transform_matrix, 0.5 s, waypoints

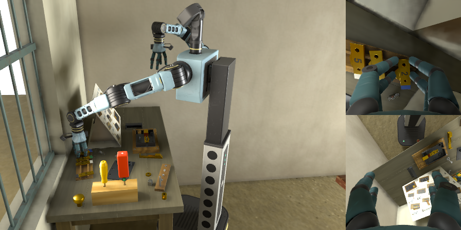R 325 -127 423, 0 0 -100, 0 100 0, 112, tips 19 -66 131, 19 66 131, -19 66 131, -19 -66 131. L 550 390 24, 0 0 -100, 82 -57 0, 18, tips 19 18 130, 19 -17 131, -19 -23 131, -19 21 131. Base. Camera -387 1404 830, 34 -85 -40, -92 -38 2
right matrix: -1.000 0.001 -0.002 0.325 0.001 1.000 0.000 -0.127 0.002 0.000 -1.000 0.423; gripper: 0.112; thumb: 0.019 -0.066 0.131; index: 0.019 0.066 0.131; middle: -0.019 0.066 0.131; ring: -0.019 -0.066 0.131
left matrix: 0.571 0.821 -0.001 0.550 0.821 -0.571 0.002 0.390 0.001 -0.002 -1.000 0.024; gripper: 0.018; thumb: 0.019 0.018 0.130; index: 0.019 -0.017 0.131; middle: -0.019 -0.023 0.131; ring: -0.019 0.021 0.131
base: 0.000 0.000 0.000

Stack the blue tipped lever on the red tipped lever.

right matrix: -1.000 0.001 -0.001 0.325 0.001 1.000 0.000 -0.127 0.001 0.000 -1.000 0.423
left matrix: 0.456 0.890 0.000 0.494 0.890 -0.456 0.004 0.401 0.004 -0.002 -1.000 0.057; gripper: 0.003; thumb: 0.019 0.005 0.126; index: 0.019 0.003 0.122; middle: -0.019 0.000 0.122; ring: -0.019 -0.001 0.123
